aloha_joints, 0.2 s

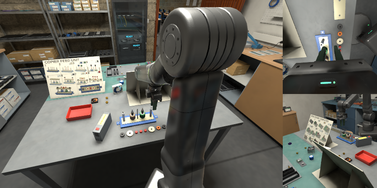R joints -49 21 95 0 64 -86, 382 265 143, 0 -1 -100, -71 -70 1, 28. Torso joints 419. Base. Camera -96 47 625, 67 42 -61, 53 -85 0
[-0.848, 0.371, 1.652, -0.006, 1.124, -1.502, 0.25, 0.419, 0.000, 0.000, 0.000]

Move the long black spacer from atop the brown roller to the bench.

[-0.963, 0.403, 1.611, 0.003, 1.131, -1.390, 0.25, 0.419, 0.000, 0.000, 0.000]
